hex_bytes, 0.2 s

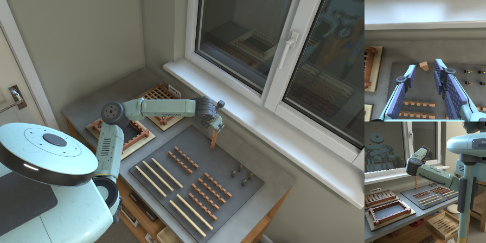R 190 1032 905, 31 85 42, 71 8 -70, 38. Base. Camera 1250, 3 75 66, 100 -4 0

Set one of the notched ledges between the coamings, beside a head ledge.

83C7DF8187856BF90DAE2800800800
